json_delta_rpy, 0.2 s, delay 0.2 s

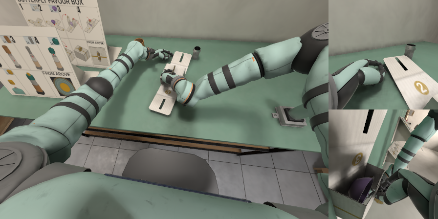R 543 50 74, 89 -10 -45, 14 99 6, 0, tips 13 28 104, 18 39 105, 3 40 105. L 695 83 2, -15 -72 -67, -98 20 0, 0, tips 28 -65 79, 24 -93 102, 4 -34 53. Base. Camera 157 12 494, 41 9 -91, 15 -99 -3

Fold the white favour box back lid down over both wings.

{"right": {"position": {"x": -0.8, "y": -1.8, "z": -0.2}}, "left": {"position": {"x": -0.2, "y": -3.7, "z": 8.1}}}
